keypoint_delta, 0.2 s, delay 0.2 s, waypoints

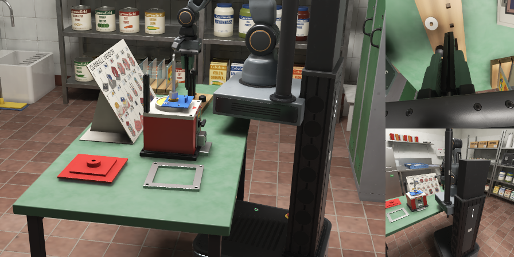R -11 531 2008, 0 100 0, -97 0 26, 16. Base. Camera 718, 1 37 93, 100 -2 0

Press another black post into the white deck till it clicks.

R503453403486499504516499496 B500500500
